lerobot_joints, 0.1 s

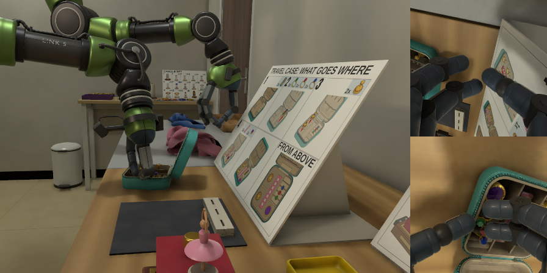R joints -32 7 76 -31 -82 -81, 466 -19 825, -1 19 -98, -47 87 17, 7, tips 0 -12 128, 12 12 130, -12 12 130. L joints -2 18 78 0 -67 -157, 607 165 923, -16 -25 -96, 94 26 -23, 5, tips 0 12 145, 12 -18 147, -12 -2 143. Torso joints 762. Base. Camera 633 -632 1040, -6 98 -20, 100 7 3
{"right_j1.pos": -31.9, "right_j2.pos": 6.8, "right_j3.pos": 76.3, "right_j4.pos": -30.6, "right_j5.pos": -82.4, "right_j6.pos": -80.5, "right_grip.pos": 5, "right_thumb_x.pos": 0.0, "right_thumb_y.pos": -11.7, "right_thumb_z.pos": 128.2, "right_index_x.pos": 11.5, "right_index_y.pos": 11.9, "right_index_z.pos": 129.7, "right_middle_x.pos": -11.5, "right_middle_y.pos": 11.9, "right_middle_z.pos": 129.8, "left_j1.pos": -2.2, "left_j2.pos": 17.8, "left_j3.pos": 77.6, "left_j4.pos": 0.3, "left_j5.pos": -66.7, "left_j6.pos": -157.4, "left_grip.pos": 4, "left_thumb_x.pos": 0.0, "left_thumb_y.pos": 11.9, "left_thumb_z.pos": 145.2, "left_index_x.pos": 11.5, "left_index_y.pos": -17.7, "left_index_z.pos": 146.7, "left_middle_x.pos": -11.5, "left_middle_y.pos": -2.5, "left_middle_z.pos": 142.6, "t1.pos": 762.2, "forward.pos": 0.0, "left.pos": 0.0, "turn_left.pos": 0.0}

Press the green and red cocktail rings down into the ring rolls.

{"right_j1.pos": -32.0, "right_j2.pos": 6.8, "right_j3.pos": 76.3, "right_j4.pos": -30.6, "right_j5.pos": -82.4, "right_j6.pos": -80.5, "right_grip.pos": 8, "right_thumb_x.pos": 0.0, "right_thumb_y.pos": -14.4, "right_thumb_z.pos": 129.9, "right_index_x.pos": 11.5, "right_index_y.pos": 12.8, "right_index_z.pos": 130.8, "right_middle_x.pos": -11.5, "right_middle_y.pos": 13.0, "right_middle_z.pos": 131.0, "left_j1.pos": -2.2, "left_j2.pos": 17.8, "left_j3.pos": 77.6, "left_j4.pos": 0.3, "left_j5.pos": -66.7, "left_j6.pos": -157.4, "left_grip.pos": 4, "left_thumb_x.pos": 0.0, "left_thumb_y.pos": 12.1, "left_thumb_z.pos": 145.3, "left_index_x.pos": 11.5, "left_index_y.pos": -17.8, "left_index_z.pos": 146.7, "left_middle_x.pos": -11.5, "left_middle_y.pos": -2.6, "left_middle_z.pos": 142.5, "t1.pos": 762.1, "forward.pos": 0.1, "left.pos": 0.1, "turn_left.pos": 0.0}
